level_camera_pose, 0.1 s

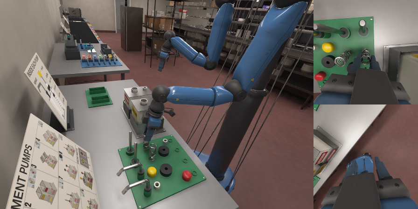R 64 365 1117, -16 99 4, 21 -1 98, 54. L 1 509 550, -19 98 -4, -19 0 98, 28. Base. Camera 589, 5 52 85, 100 -9 0
R516591529484599504521499598054 L500627388481598496481500598028 B500500500

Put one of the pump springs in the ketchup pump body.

L501624388481598496481500598022
